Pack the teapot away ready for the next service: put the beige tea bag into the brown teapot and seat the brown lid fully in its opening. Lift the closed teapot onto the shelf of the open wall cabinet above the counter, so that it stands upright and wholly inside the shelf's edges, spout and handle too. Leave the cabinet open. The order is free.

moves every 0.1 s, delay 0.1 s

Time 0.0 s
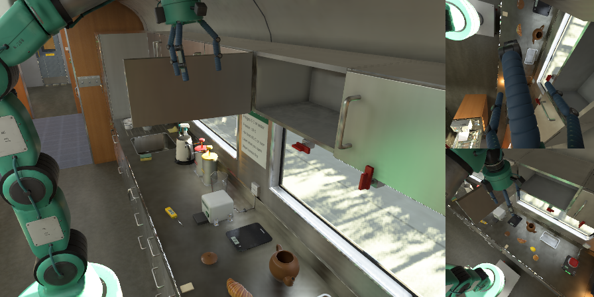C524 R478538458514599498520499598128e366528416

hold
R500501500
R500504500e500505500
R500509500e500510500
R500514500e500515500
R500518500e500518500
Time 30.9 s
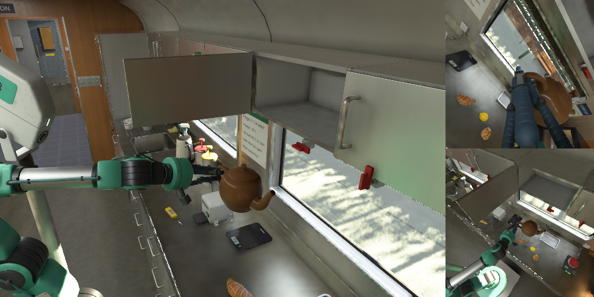C524 R491622472573533560525406522019e312607412

R495444495498490497500
R497443498498491497500
R499443500499491496500
R500443500499491496500
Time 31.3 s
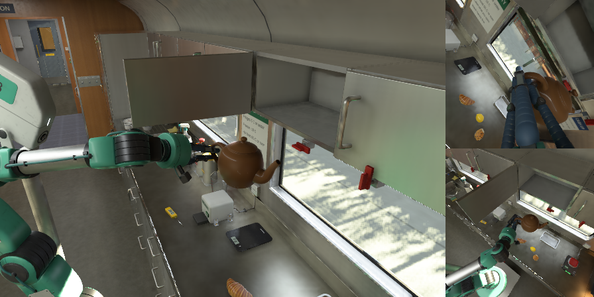C524 R488599470563534570522406526019e318604421

R501444501499490496500
R501447501500491496500
R501453501500492496500
R500460501500493496500
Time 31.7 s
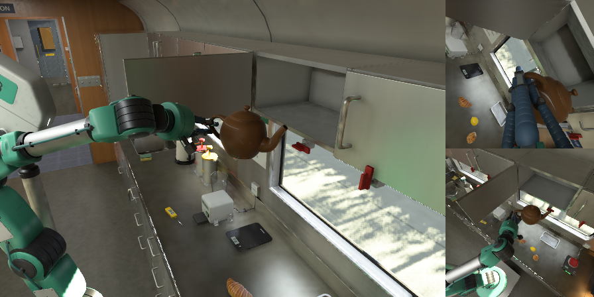C524 R488577470553535577518406529019e330599425

R501469501500495497500
R501478501500496497500
R500487501
hold
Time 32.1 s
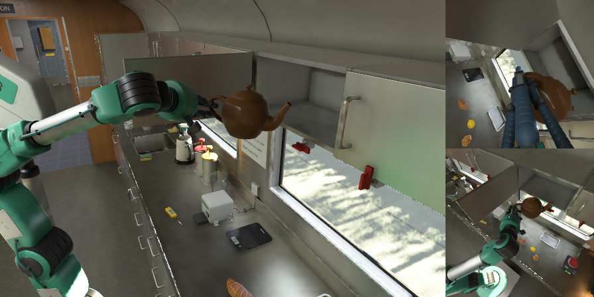C524 R488564470547534581516406531019e340596425

hold
hold
R509498503
R517498507
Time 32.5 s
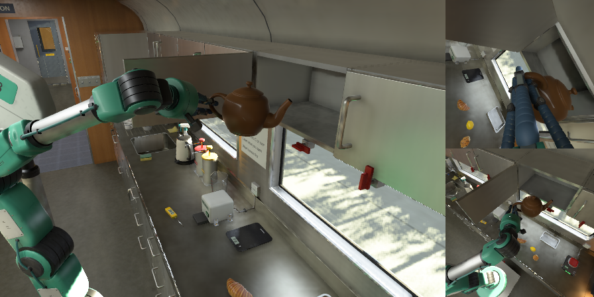C524 R488563470547534582516406530019e340596425

R527500511499499496500
R533501514
R539499517
R544499520500500495500
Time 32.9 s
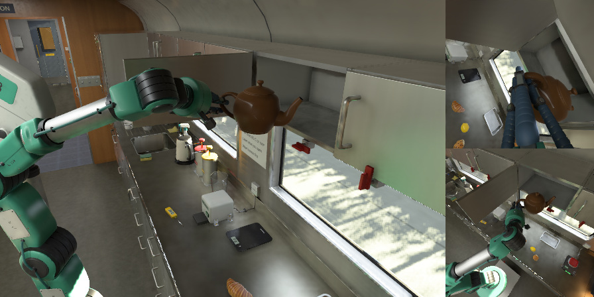C524 R498564475546534582514406531019e349594422

R546499521
R547499521499500495500
R548499521
R548499521500499495500
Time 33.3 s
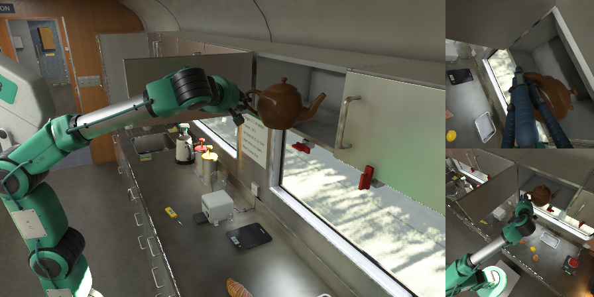C524 R517564483547534582512406532019e366592420

R548498521
R547498521500500495500
R545499520
R541499519500500496500
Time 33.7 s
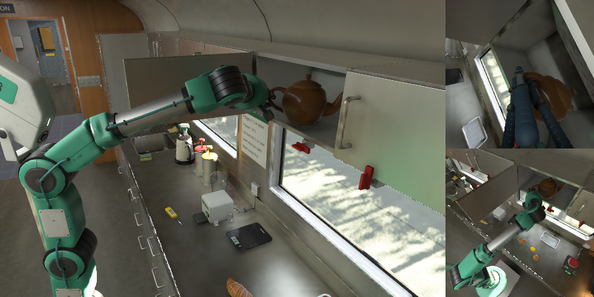C524 R538565493547533582510406532019e387592421

R537498516500500496500
R532500514
R522504510
R513508506
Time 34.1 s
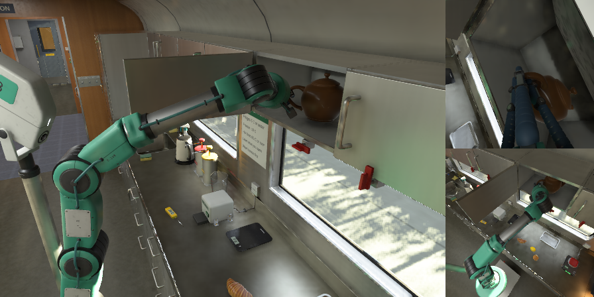C524 R554566500546533582509406532019e405594424

R505509502
R501507500
R499503499500500496500
hold
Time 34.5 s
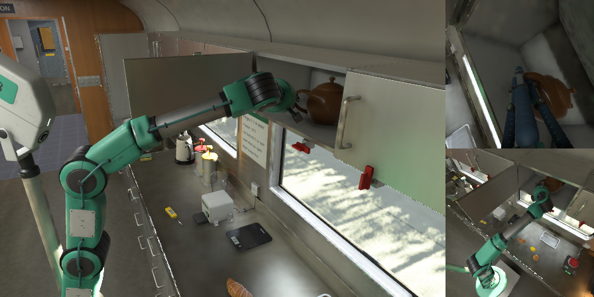C524 R558570502547532582509405531019e406595424

hold
hold
R500500499
R500502500502500499520
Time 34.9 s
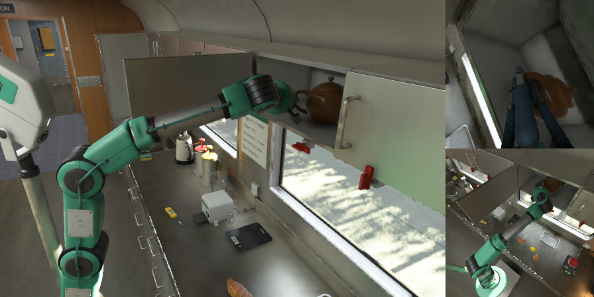C524 R558570502547531582507405531019e405595424

hold
R501501500500500499500
hold
hold
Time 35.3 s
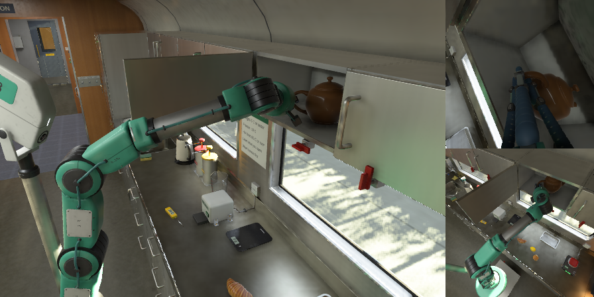C524 R558571502547529583508405529017e405594424

hold
R499499499
R495497492
R491494485
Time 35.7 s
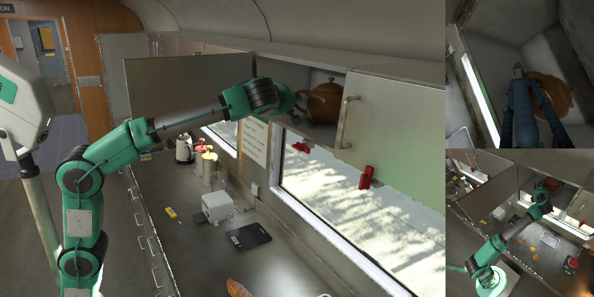C524 R558571502547530583507405530039e405594424

R487491478
R485491476500500500509
R479492473
R474494470500500500524
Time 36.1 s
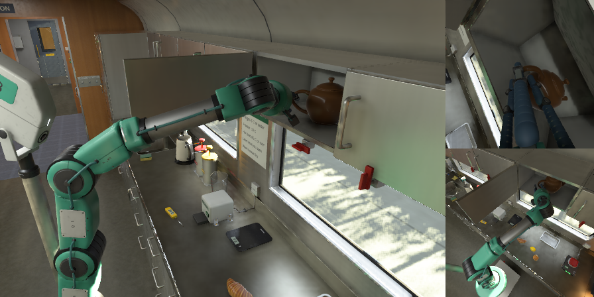C524 R553568493548529583507405530039e400593422

R469496468
R466499467499500500539
R464499467
R464500468499500501514
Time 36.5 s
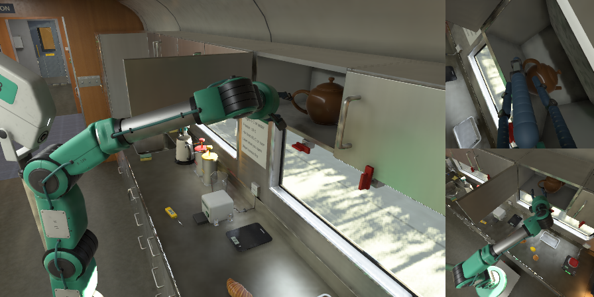C524 R541566480548528583506405529076e386592420

R467501470
R471500473499499501507
R478500479
R485500485
